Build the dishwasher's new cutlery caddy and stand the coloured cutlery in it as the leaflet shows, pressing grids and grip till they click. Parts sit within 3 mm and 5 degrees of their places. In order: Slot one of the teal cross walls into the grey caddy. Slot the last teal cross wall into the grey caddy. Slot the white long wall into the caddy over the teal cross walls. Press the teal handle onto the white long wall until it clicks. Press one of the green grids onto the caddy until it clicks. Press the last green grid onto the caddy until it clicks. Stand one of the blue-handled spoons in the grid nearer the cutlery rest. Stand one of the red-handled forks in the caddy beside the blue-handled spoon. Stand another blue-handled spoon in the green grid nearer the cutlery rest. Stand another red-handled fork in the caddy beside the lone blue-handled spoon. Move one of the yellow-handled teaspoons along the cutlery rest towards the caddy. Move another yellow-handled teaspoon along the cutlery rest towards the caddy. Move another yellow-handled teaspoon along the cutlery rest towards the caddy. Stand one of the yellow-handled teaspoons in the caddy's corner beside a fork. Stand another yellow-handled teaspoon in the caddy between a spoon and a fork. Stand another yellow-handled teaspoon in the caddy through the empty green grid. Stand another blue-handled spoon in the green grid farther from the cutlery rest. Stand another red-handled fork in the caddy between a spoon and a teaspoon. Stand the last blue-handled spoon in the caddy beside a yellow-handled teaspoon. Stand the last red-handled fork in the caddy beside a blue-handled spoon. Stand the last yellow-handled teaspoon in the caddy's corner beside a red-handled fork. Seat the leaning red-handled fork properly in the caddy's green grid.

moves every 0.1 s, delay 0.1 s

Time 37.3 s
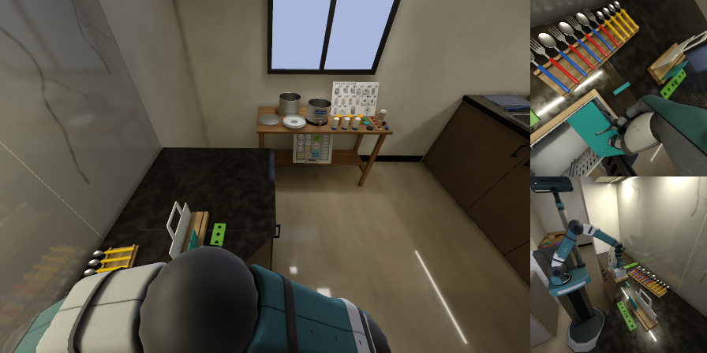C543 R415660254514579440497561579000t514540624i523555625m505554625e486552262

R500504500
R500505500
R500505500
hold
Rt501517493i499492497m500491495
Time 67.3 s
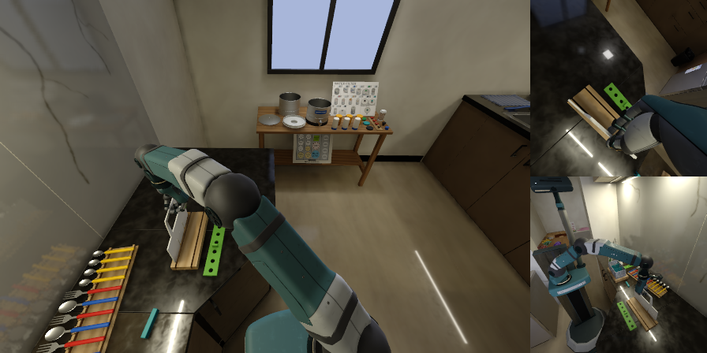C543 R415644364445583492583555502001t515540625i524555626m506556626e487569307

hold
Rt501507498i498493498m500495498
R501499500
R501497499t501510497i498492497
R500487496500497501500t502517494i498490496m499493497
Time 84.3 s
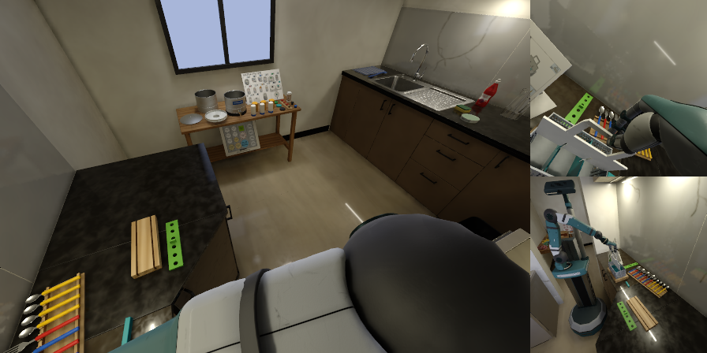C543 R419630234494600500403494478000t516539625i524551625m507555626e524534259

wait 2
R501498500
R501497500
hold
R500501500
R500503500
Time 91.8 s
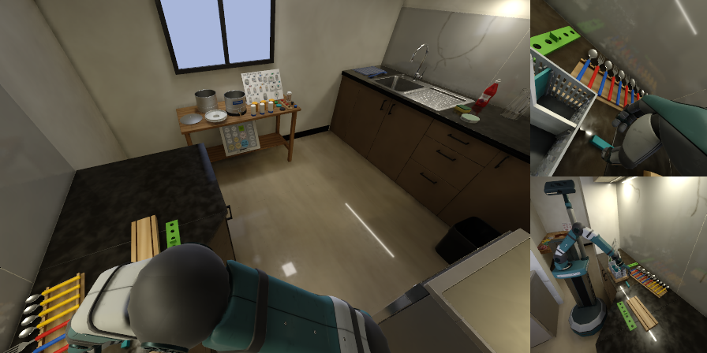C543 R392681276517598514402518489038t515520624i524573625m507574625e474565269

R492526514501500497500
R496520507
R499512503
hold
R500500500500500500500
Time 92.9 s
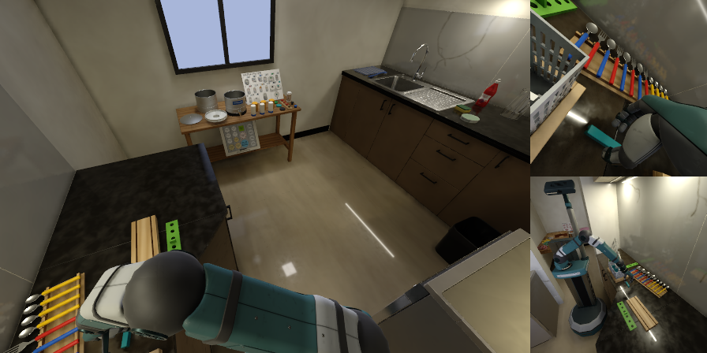C543 R389692281521597515403522489038t515520624i524573625m507574625e468573272

R502515500t501517497i499492499m499492498
R502516500500499500500t501507499i500496499m500497499
R502513500t501516496i499491498m499492498
R502508500t499498502i501497501m500497502
R501504500t499493502m500498501
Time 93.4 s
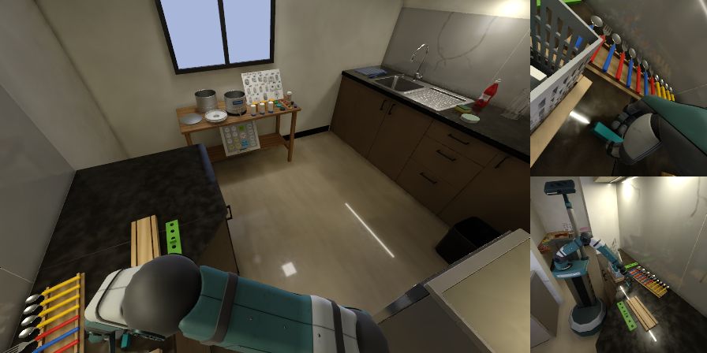C543 R390699281521597516403523489016t516534622i523565624m506566624e466577272

Rt500499500i500501500
Rt502520494i498490497m500490496
Rt500504500i500495500m500495500
Rt500494502i501501501m500501501
Rt501506498i500497499m500496498
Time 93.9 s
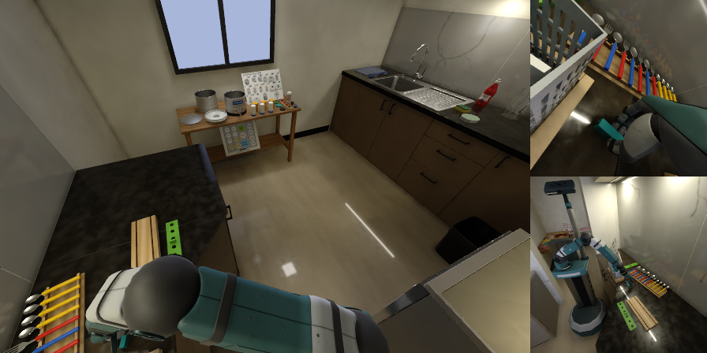C543 R390699281521597516403522489014t515534624i524562625m506563625e466577272

Rt503524490i498492496m499490495
R500499500t504537483i497483493m499482492
R500492500t504532484i497482493
R500484500t503530486
R501478500m499483492
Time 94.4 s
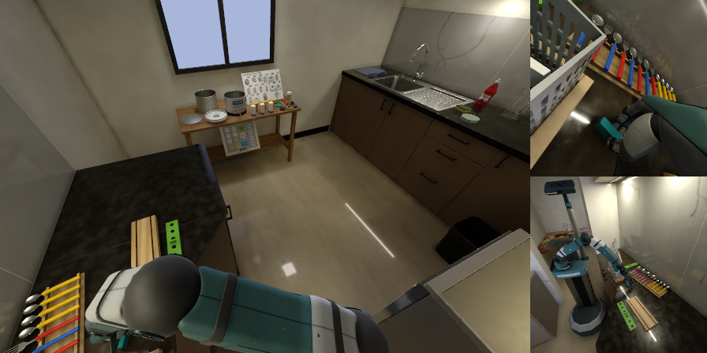C543 R390697281521597516403522489010t516537623i523562625m506562625e467575272

R501476500500500500500
R500484501t503530485
hold
hold
hold
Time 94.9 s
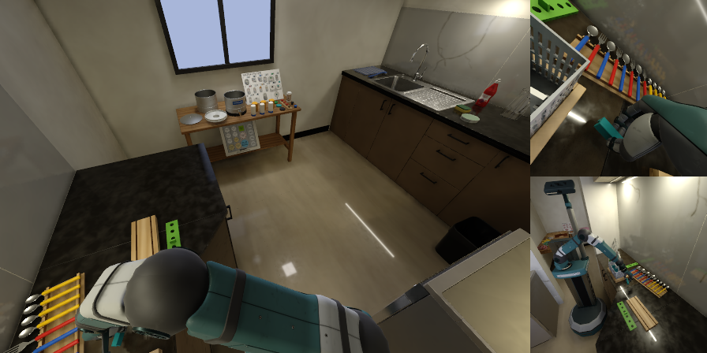C543 R390690281521597516403522489010t516536623i523561625m507561625e470570272

R501487498
R501474495500499501500
R504466487500499502500
R506462480499498502500
R508461473499497503500
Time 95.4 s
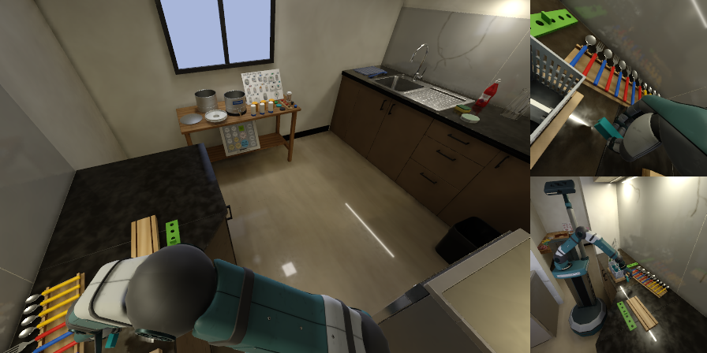C543 R391678277518597516403520487010t516536623i523561625m507561625e477561269

R510463468499497504500
R511465467499496504500
R512465466499496503500
R513467464499495503500
R514470462499494504500
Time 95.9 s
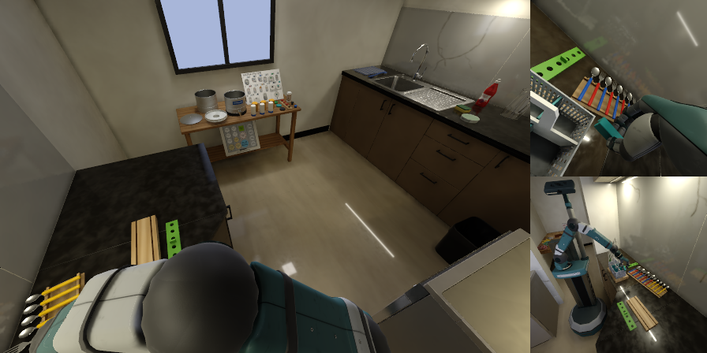C543 R396658260510598515403513480010t516536623i523561625m507561625e491548261

R518474461498494504500t502530486
R522477461498494504500
R526480463498494504500
R529484465498494504500
R528492469498494503500
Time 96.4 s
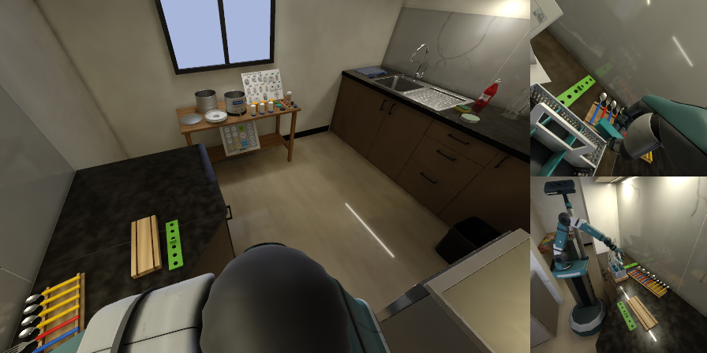C543 R407645240499599513405504468010t516536623i523561625m507561625e507539256

R524500475498495502500
R515506484499497501500
R507510492
R503507496
R501502498500500500500
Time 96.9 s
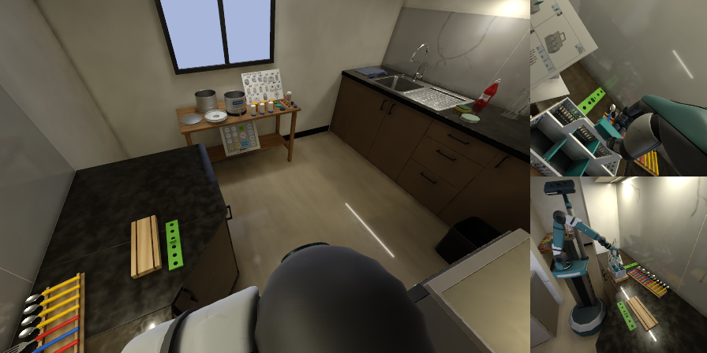C543 R416646231495599511407500462010t516536623i523561625m507561625e510538255

hold
hold
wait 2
Rt501530485i498483493m498483491
hold
hold
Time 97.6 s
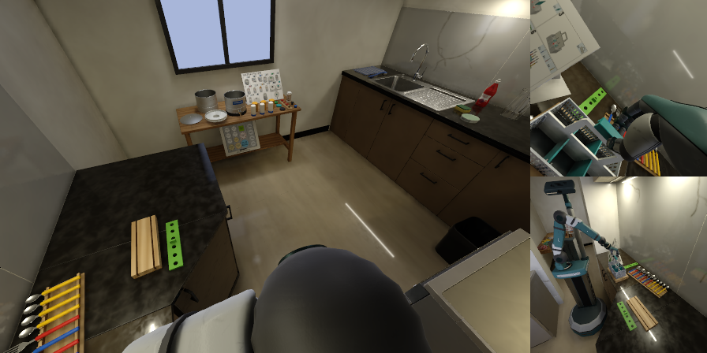C543 R416647230495599511407500462010t515536623i523561625m505561625e510538255

R500502500
R500504499500501499500
R500504499
R500503500500500500500
R501503500
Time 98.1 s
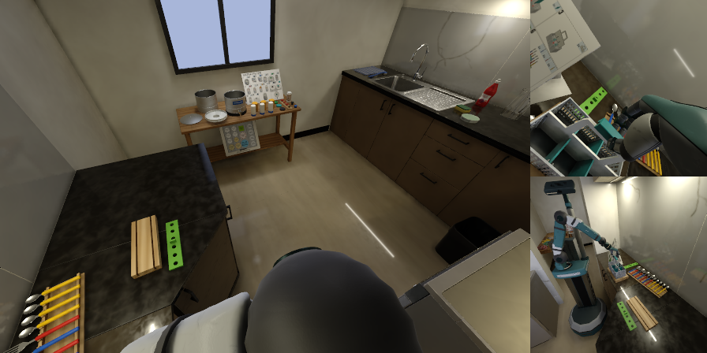C543 R416648230496599511407501463010t515536623i523561625m505561625e509539255

R501504500
R500504500
R500504500
hold
hold
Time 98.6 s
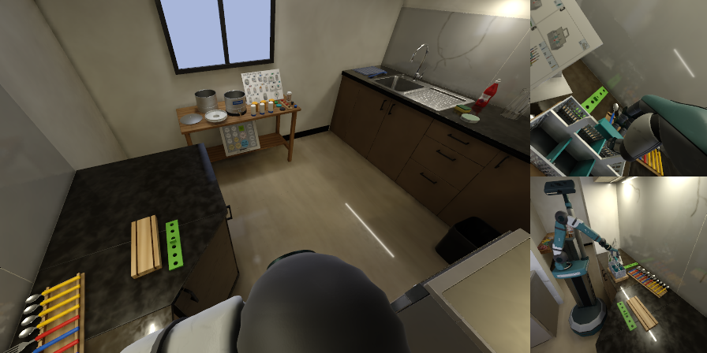C543 R416650230496599511407500463010t515536623i523561625m505561625e508539254

R500500500
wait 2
R500502500
R500503500t502529486
R501504500
R501504500
R500505500
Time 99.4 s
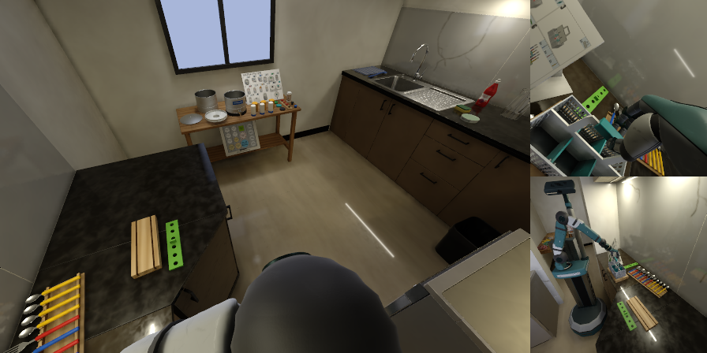C543 R416651230496599511407500463010t515536623i523561625m505561625e507539254

R500506500
R500508500
R501509500
hold
Rt505531484m501484492
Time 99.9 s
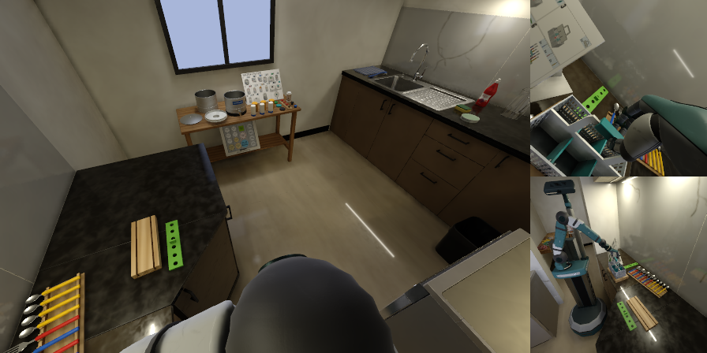C543 R416652230495599510407500463009t514536623i523561625m505561624e506540254

hold
hold
R501509500
hold
hold
R501510500
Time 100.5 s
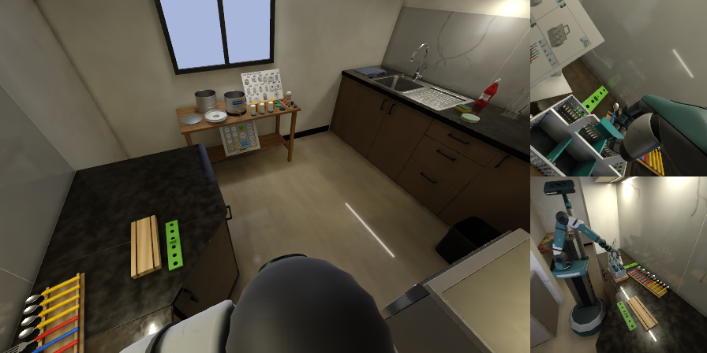C544 R415652230495599510407499463009t516537622i523561625m507561624e506540254

R501511500
hold
R501511500
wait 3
R501505500
R501500500t503524490i498487496m498488495
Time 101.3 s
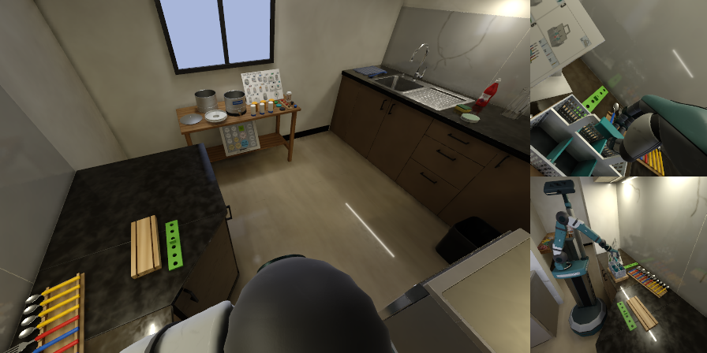C544 R415652230495599510407500463009t516537622i524561625m507561624e506540254

R501500500500500499500t501508497i499496498m499496498
Rt500499500i500501500m500501500
Rt500497500i500503500m501503500
R500500499t500497500i500503500
hold
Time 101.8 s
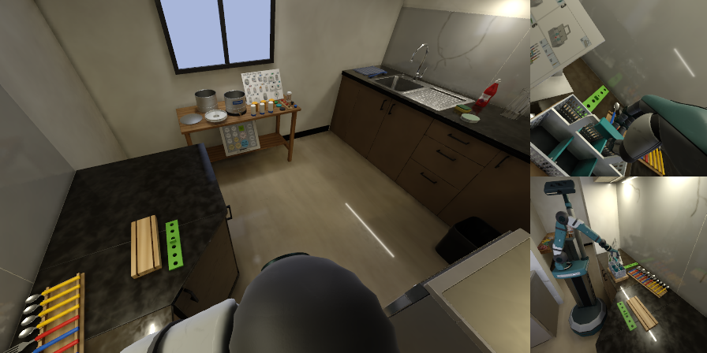C543 R416652230496599511407501463015t516534623i524564625m507564625e507539254

R500498500i500501500
R500487501t500496501
R500476504500501500500t500495501m499501500
R498478518498507499500
R495488534497513499500t500497501i500501500
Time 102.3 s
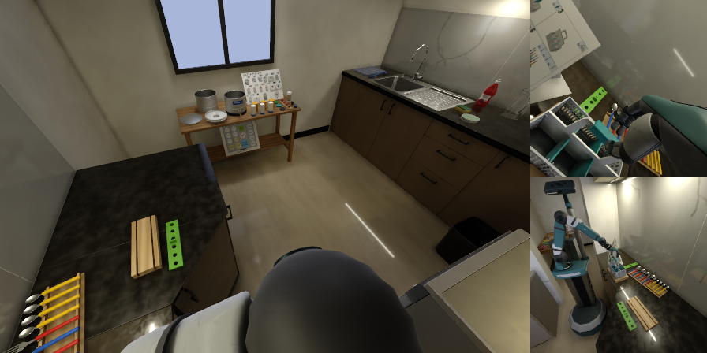C543 R416645232497599510406501465020t516530623i524565625m507565625e512538256

R493501544496516499500
R494510548496517499500
R495514548496517500500
R495515549496517500500
R494515549496517500500
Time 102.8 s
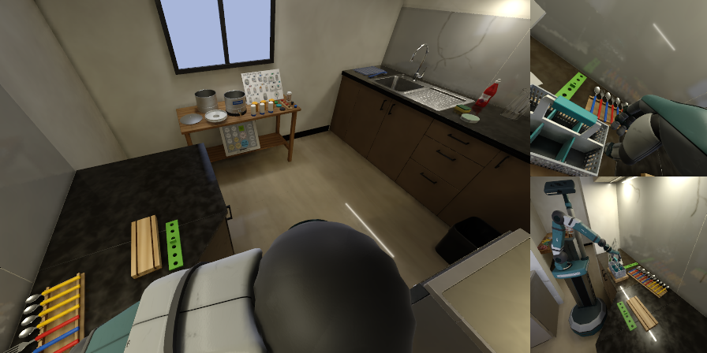C543 R413648255500600502400500495023t515528624i524566625m507566625e509538262

R494515549495518500500
R495514549495518500500
R497514549495517500500
R497515549496517501500
R496515549495517501500
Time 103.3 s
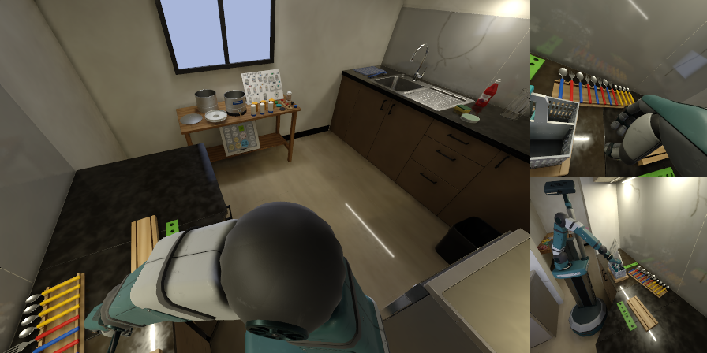C543 R411656280499600492404502528023t515528624i524566625m507566625e501542270

R496516549495517501500
R496516550495517501500
R497517550495517501500
R497518551495517502500
R497519551495517502500
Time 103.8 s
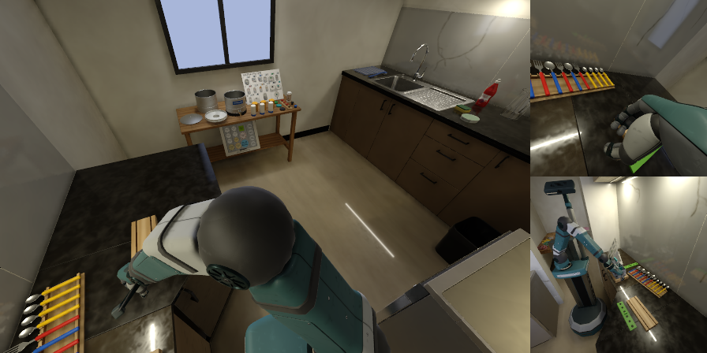C543 R408665305494598483418505557023t515528624i524566625m507566625e493549281

R497520552495517502500
R497519552496516503500
R497518552496516503500
R497517552495516503500
R498516552496516503500
